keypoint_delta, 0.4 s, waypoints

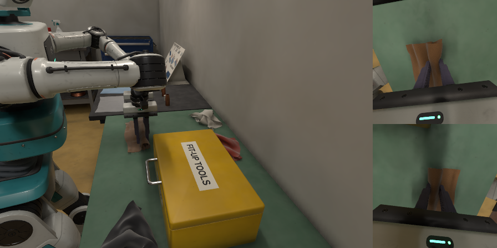R -173 491 787, 0 100 1, -97 0 -24, 27. L -208 491 926, 0 100 0, 97 0 24, 26. Base. Camera 511, 1 46 89, 100 -3 0

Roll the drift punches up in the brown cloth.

R502488500494500499506500501 L500488499496500501504500503 B500500500
